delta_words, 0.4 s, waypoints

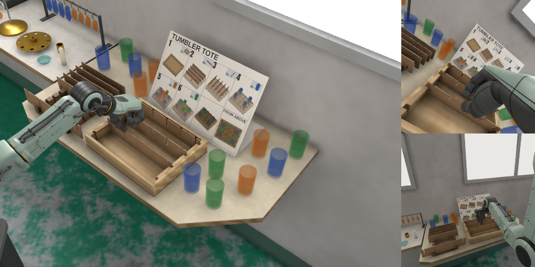R -205 1035 1039, 5 100 5, 67 -7 74, 12, tips 20 41 148, 30 72 150, 8 72 149, -13 48 79. Base. Camera 1160, 3 72 70, 100 -3 0

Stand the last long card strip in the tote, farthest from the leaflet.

R left 131 up 8 away 62 tipnear 1 ccw 1 tipleft 2 open 1t499499500i500499500 B500500500
